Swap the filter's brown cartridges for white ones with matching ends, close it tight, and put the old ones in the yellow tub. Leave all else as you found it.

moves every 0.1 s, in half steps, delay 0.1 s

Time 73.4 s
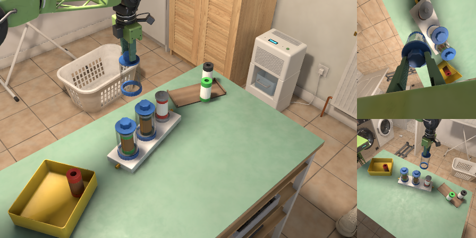C544 R470686516499600500560500420038e398609430

R602494506500504500500
R589518507500504500500
R569544505501504498500
R537566503
R512580501
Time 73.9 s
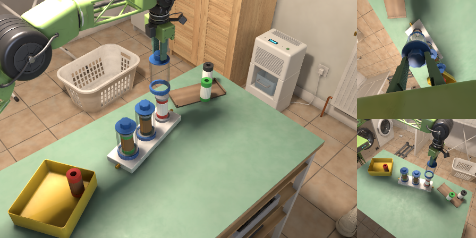C544 R493691518500600500557500418038e413627435

R500586500
R498586499
R500584500
R499578502
R500548500
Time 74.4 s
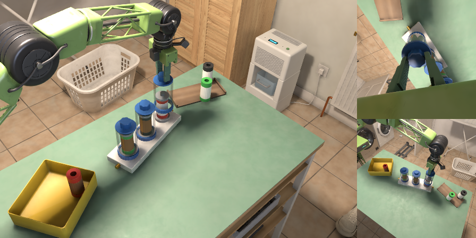C544 R494717518500600500557500418038e415631436

hold
R498496499
hold
hold
hold
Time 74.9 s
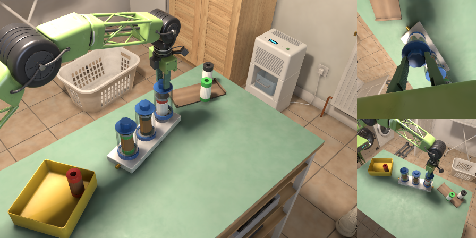C544 R494719518500600500557500418038e415631437

R498512499502500497500
R495522497503500495500
R495514497503500495500
hold
hold
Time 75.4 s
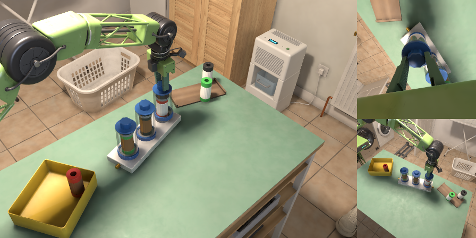C544 R493721517504600503557500418037e413628435

hold
R500498500
R500486500
R500484500
R500488500
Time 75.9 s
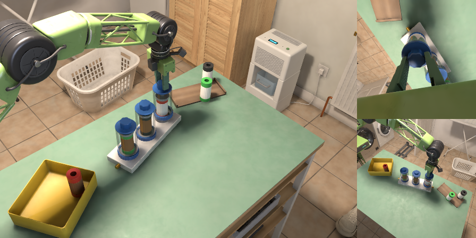C544 R493719517503600502557500418037e413628435

hold
hold
R500512500
R501526498499500497500
R501520498
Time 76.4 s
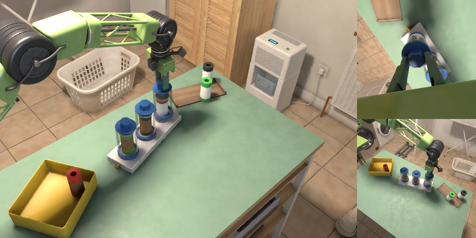C544 R493721517504600502557500418038e413628436

hold
hold
R500498500
R500486500
R500484500
